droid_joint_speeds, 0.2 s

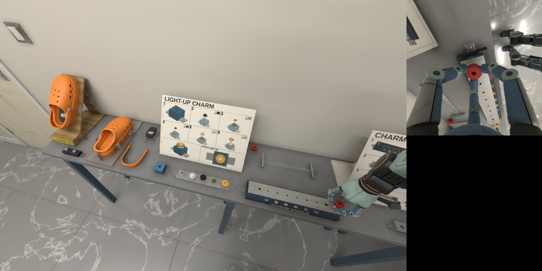R joints 26 31 111 6 32 -165, 399 -208 77, 0 0 -100, -69 73 0, 26, tips 0 -22 146, 18 11 146, -17 9 146. Torso joints 283. Base. Camera 47 230 730, 63 17 -76, 26 -97 0

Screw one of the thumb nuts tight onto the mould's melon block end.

[0.00, 0.03, 0.00, 0.01, -0.04, -0.01, 0.93, 0.000, 0.000, 0.000, 0.000, 0.000, 0.000, 0.000, 0.000, 0.000, 0.000, 0.000, 0.000, 0.00]
